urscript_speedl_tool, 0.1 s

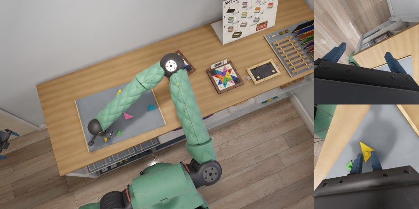R -321 1381 277, 0 100 0, -95 0 30, 24. L -752 1177 181, 0 100 0, 33 0 94, 110. Camera 2222, -1 95 32, 100 1 0

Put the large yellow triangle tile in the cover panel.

speedl(in_tool([-0.004, 0.003, 0.029, 0.00, 0.00, 0.00]), a=5) # right
rq_move(200) # right
speedl(in_tool([0.003, 0.005, 0.003, 0.00, 0.00, 0.00]), a=5) # left
rq_move(0) # left
